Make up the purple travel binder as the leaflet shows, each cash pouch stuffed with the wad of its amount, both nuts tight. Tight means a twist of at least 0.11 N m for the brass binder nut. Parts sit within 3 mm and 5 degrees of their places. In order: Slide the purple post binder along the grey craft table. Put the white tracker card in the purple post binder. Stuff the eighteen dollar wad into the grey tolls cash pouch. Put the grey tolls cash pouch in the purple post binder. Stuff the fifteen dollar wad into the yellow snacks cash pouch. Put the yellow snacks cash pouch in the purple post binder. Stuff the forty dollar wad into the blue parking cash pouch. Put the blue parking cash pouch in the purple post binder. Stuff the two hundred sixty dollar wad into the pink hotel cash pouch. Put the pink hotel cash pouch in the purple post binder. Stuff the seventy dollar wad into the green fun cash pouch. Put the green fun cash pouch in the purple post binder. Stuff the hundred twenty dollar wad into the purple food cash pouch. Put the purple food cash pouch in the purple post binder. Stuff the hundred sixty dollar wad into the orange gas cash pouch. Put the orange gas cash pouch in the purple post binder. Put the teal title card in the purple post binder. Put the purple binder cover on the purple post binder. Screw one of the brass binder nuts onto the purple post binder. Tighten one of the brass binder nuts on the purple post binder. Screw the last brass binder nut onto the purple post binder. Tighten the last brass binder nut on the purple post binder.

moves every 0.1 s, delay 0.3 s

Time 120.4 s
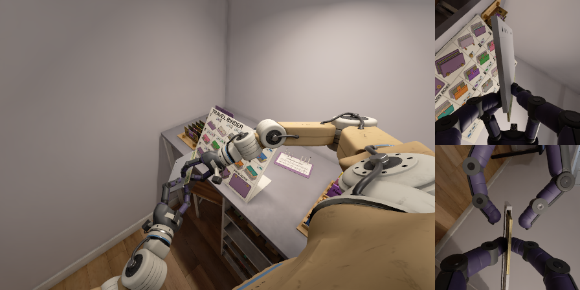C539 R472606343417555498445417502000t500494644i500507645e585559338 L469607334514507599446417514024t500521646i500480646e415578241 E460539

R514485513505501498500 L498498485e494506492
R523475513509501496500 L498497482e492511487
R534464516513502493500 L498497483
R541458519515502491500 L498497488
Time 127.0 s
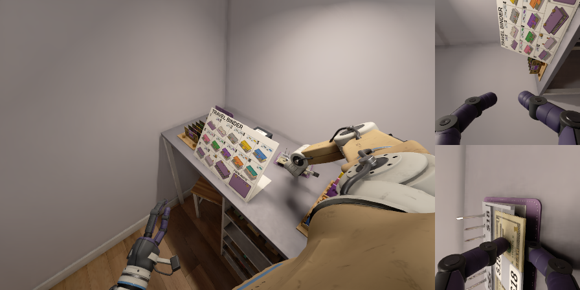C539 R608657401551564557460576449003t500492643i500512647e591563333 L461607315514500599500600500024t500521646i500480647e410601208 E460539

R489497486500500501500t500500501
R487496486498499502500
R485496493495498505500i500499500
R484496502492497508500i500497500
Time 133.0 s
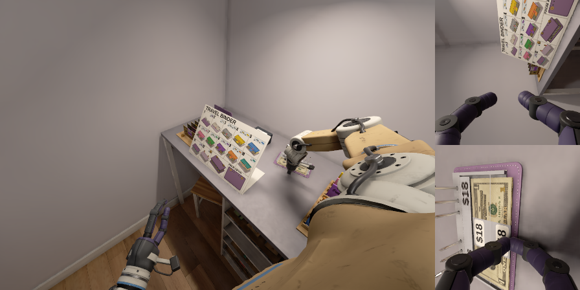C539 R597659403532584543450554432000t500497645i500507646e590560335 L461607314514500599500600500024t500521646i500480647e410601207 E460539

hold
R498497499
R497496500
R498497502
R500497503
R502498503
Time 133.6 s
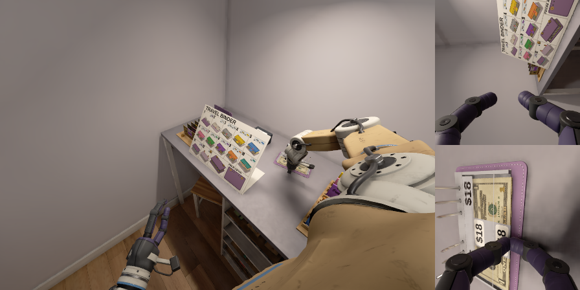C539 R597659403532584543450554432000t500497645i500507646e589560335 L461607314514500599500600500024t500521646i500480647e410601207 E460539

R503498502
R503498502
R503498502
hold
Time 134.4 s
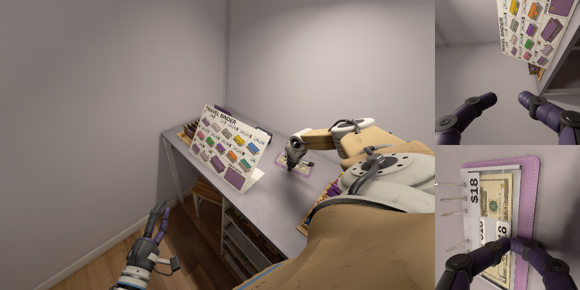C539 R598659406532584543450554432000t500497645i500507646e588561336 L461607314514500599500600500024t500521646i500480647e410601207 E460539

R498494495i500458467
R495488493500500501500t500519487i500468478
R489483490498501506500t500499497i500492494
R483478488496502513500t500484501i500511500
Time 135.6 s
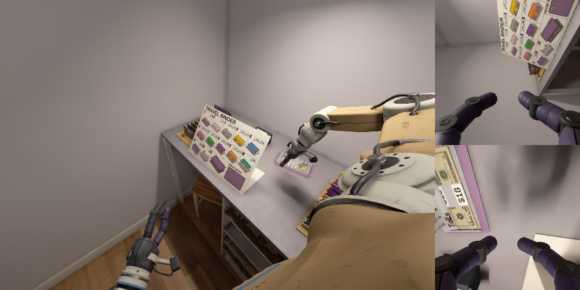C539 R575635390481594529426505433023t500480646i500520646e605538325 L461607314514500599500600500024t500521646i500480647e410601207 E460539

R465466484493501530500
R469471489494500525500
R478480492495500518500
R485487495497499512500
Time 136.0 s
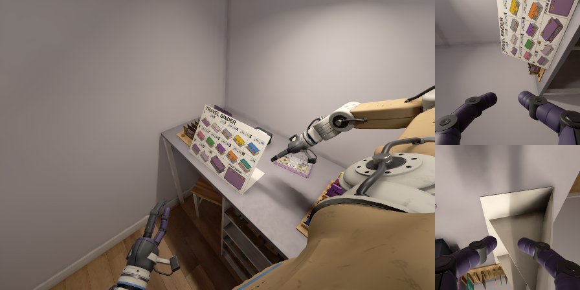C539 R559620382443579523429467438023t500480646i500520646e611532318 L461607315514500599500600500024t500521646i500480647e410601208 E460539

R493493497498499506500
hold
R499498498500500501500
hold
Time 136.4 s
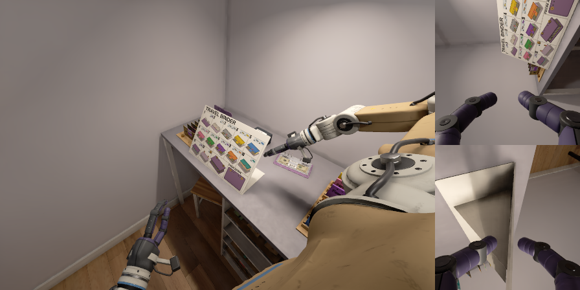C539 R552614380430569519436452440023t500480646i500520646e611533317 L461608315514500599500600500024t500521646i500480647e410601207 E460539

hold
R497501499t500505500i500496500
R494504499
R490507499t500505500i500496500
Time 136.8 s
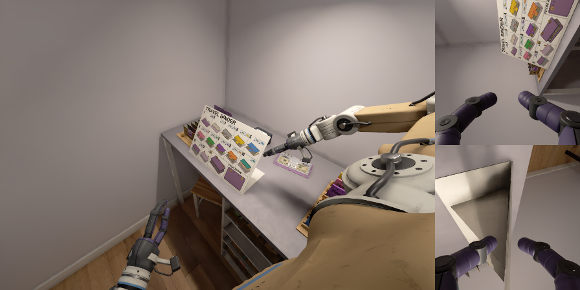C539 R552614380429568519437451440023t500480646i500520646e611533317 L461608314514500599500600500024t500521646i500480647e410601207 E460539

R487510499499501500500t500505500i500495500
R486511500t500505500
R487510501t500504500i500495500
R490508501t500501500i500499500
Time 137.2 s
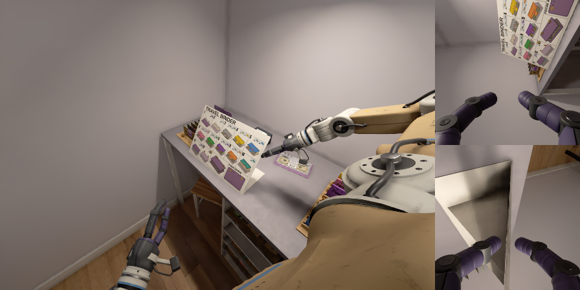C539 R548618380429568519437451440013t500486646i500515646e610535320 L460608314514500599500600500024t500521646i500480647e410601207 E460539

R493506500t500505498i500493498
R496503500t500501500i500498500
Rt500504499i500494498
Rt500507497i500489495
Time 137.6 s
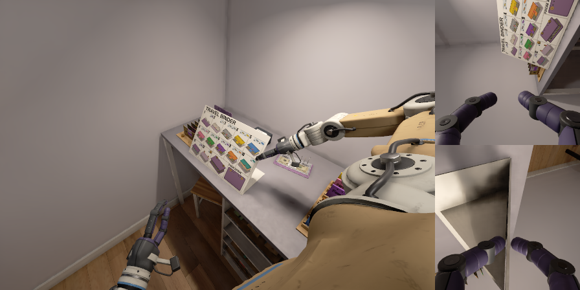C539 R543622381429568518436450441004t500490646i500511646e607538323 L461608314514500599500600500024t500521646i500480647e410601207 E460539

R500498498t500498501i500499501
Rt500497501i500501501
Rt500499500i500499500
R501498495t500506497i500491496
R502498491501501501500t500512495i500484492
R504498488t500512494i500483491
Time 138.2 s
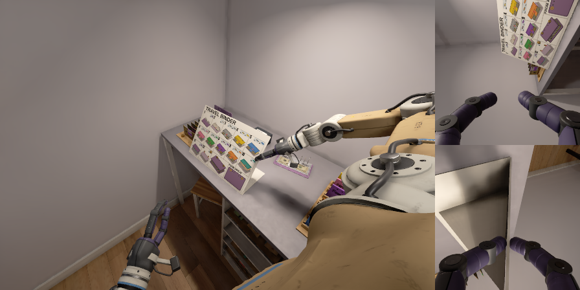C539 R543622381430568519436451441002t500490646i500510647e607538323 L461608314514500599500600500024t500521646i500480647e410601207 E460539

R505498486500501500500t500512495i500484492
R505498486500501500500
R505498487500502500500
R504498488
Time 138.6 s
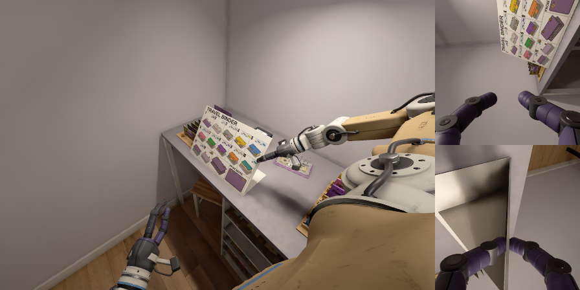C539 R545622377429568520436451441000t500493645i500507645e609536320 L461608314514500599500600500024t500521646i500480647e410601207 E460539

R504498489501501500500
hold
R501498496
hold
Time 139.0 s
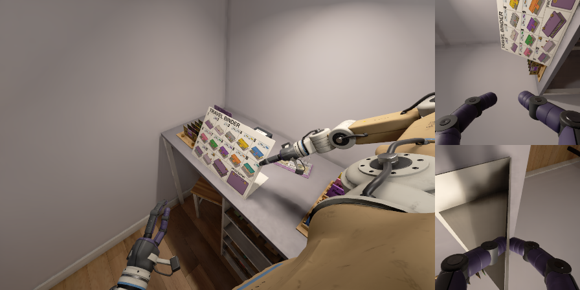C539 R546622373430568522434451443000t500493645i500507645e611534318 L461608314514500599500600500024t500521646i500480647e410601207 E460539

hold
Rt500506497i500492496
Rt500499500i500499500
Rt500498500i500502500
Rt500496500i500504500
Rt500489500i500511500
Rt500488500i500511500
Rt500492501i500508501
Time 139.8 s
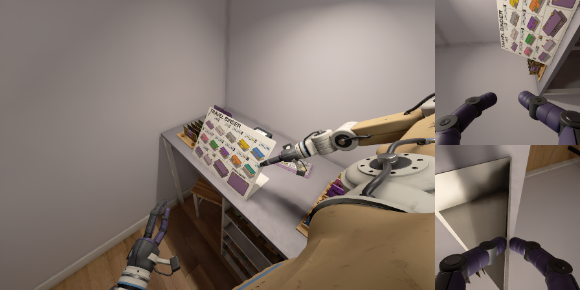C539 R547622373430568522434451443002t500491645i500510646e611534317 L461608315514500599500600500024t500521646i500480647e410601208 E460539

hold
R502496497
R506492496
R511487495
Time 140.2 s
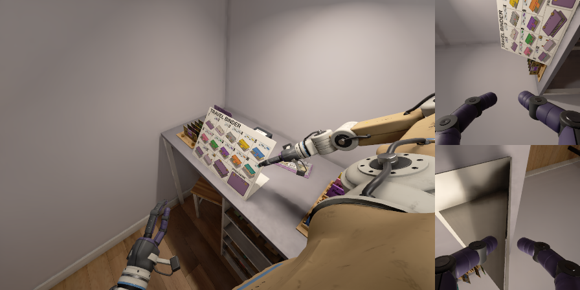C539 R547622373430568522434451443023t500480646i500520646e611534317 L461608315514500599500600500024t500521646i500480647e410601208 E460539

R517482493
R522480492
R526481494500502501500
R529491504499505503500
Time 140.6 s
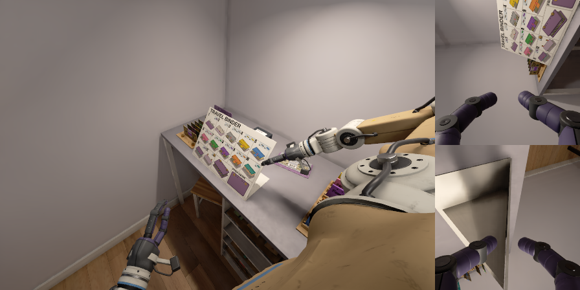C539 R551618371430568522434451443024t500480646i500520647e613530313 L461608314514500599500600500024t500521646i500480647e410601207 E460539

R532505520498510505500
R525518535496513503500
R514526545494514500500
R507524551495514494500
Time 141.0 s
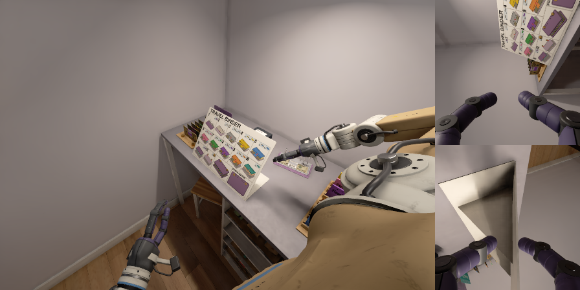C539 R563615375429566527432448449024t500480646i500520647e615529311 L461608315514500599500600500024t500521646i500480647e410601208 E460539

R506517555497514488500
R510504548500512484500
R515490537504509481500
R517482522505506483500
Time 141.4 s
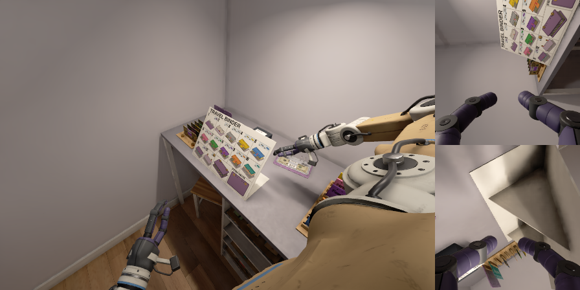C539 R568625395440572534421450466024t500480646i500520647e608539322 L460608314514500599500600500024t500521646i500480647e410601207 E460539

R513484510504503488500
R507489504503502493500
R503495501
hold
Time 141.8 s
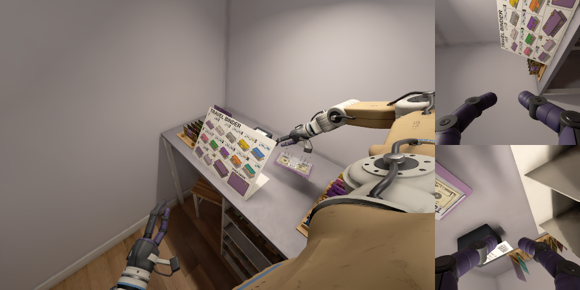C539 R575621407459581543409469472024t500480646i500520647e606539325 L461608314514500599500600500024t500521646i500480647e410601207 E460539

hold
hold
B501500500
B505499500
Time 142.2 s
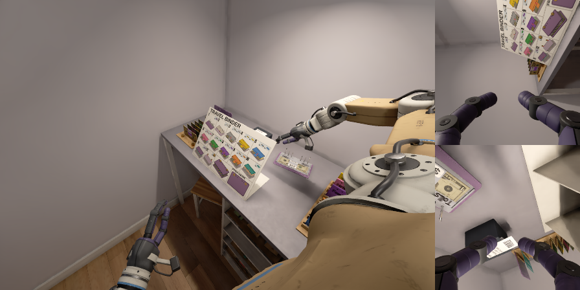C539 R576620408462581544408472472024t500480646i500520647e606539324 L461608314514500599500600500024t500521646i500480647e410601207 E460539

B510497500
B516495500
B521494500
B526493500
B531491500
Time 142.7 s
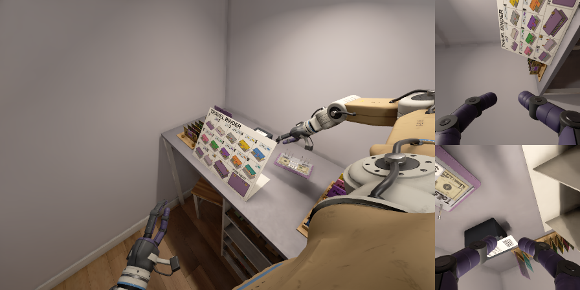C539 R576620409462581544408472472024t500480646i500520647e605539327 L460607315514500599500600500024t500521646i500480647e409601209 E460539

B536490500
B539489500
B543488500
B546487500
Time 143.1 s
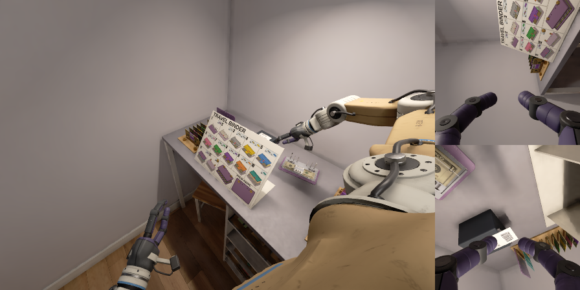C539 R576620408462581544408472472024t500480646i500520647e605539327 L460608315514500599500600500024t500521646i500480647e409601210 E460539

B548487501
B550487501
B551486500
B551486500
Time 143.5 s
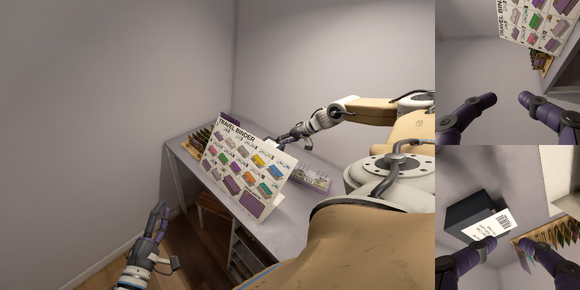C539 R576620408462581544408472472024t500480646i500520647e604539327 L460608315514500599500600500024t500521646i500480647e409601210 E460539

B552486500
B550486500
B547486500
B546487500
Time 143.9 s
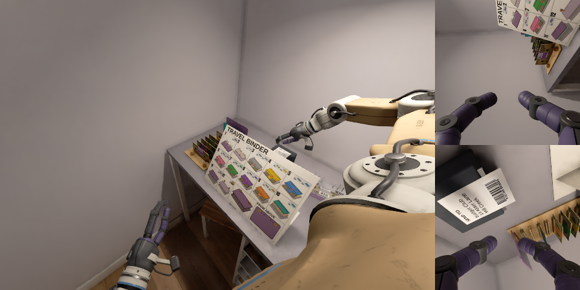C539 R576620408462581544408472472024t500480646i500520647e605539327 L460608314514500599500600500024t500521646i500480647e409601210 E460539

B544488500
B540489501
B535490501
B531491500
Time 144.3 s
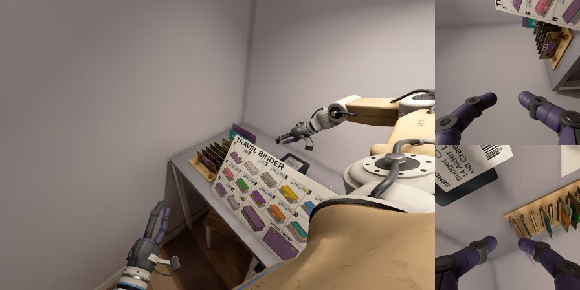C539 R576620408462581544408472472024t500480646i500520647e605539326 L461607314514500599500600500024t500521646i500480647e409601209 E460539

B526493500
B522494500
B516496500
B510497500
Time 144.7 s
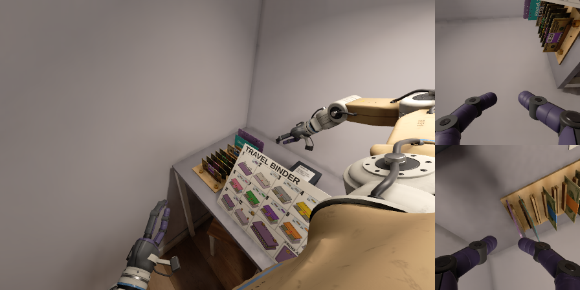C539 R576620408462581544408472472024t500480646i500520647e606538325 L461608314514500599500600500024t500521646i500480647e410601208 E460539

hold
hold
hold
hold
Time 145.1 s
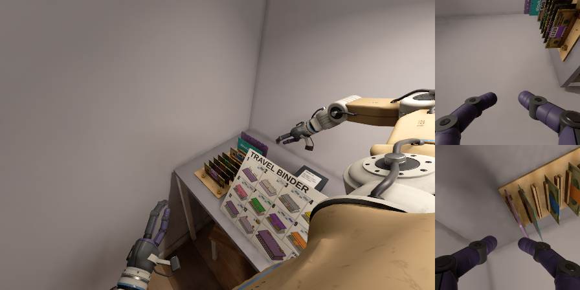C539 R576620407462581544408472472024t500480646i500520647e607538323 L461608314514500599500600500024t500521646i500480647e411601207 E460539

hold
hold
hold
hold
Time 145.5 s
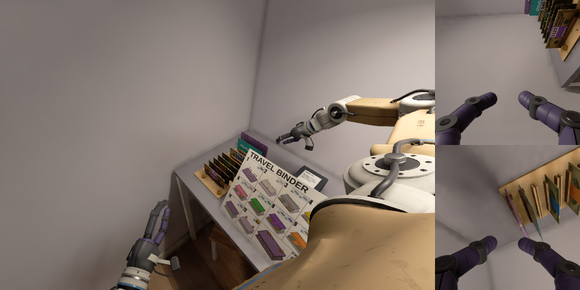C539 R576620408462581544408472472024t500480646i500520647e606539325 L460608314514500599500600500024t500521646i500480647e410601208 E460539

R495499497500499499500
R488501496500498498500
R476503494499496497500
R465505493498494495500
